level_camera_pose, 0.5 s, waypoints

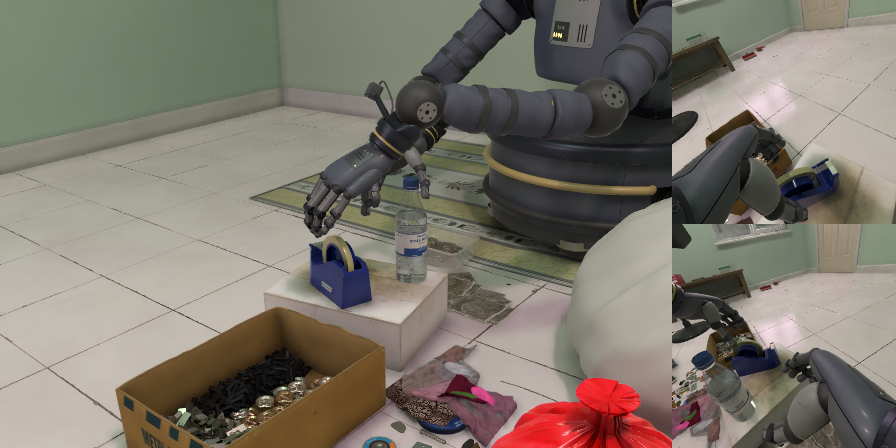R 103 416 1228, 5 67 -74, -100 0 -7, 76, tips 15 1 124, 21 92 125, 4 92 125, -12 92 122, -28 94 107. L -12 389 1054, -15 94 30, 89 0 46, 84, tips 15 3 124, 21 -96 125, 4 -96 125, -13 -97 122, -28 -97 106. Camera 622, -2 36 93, 100 4 0
R526604557505567426400500493076t500500500i500500500m500500500r500500500l500500500 L497597514485594530589500546084t500500500i500500500m500500500r500500500l500500500

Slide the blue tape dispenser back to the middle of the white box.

Rl500501500 L497603514484593533589499546073t500494500i500505500m500505500r500504500l500504502
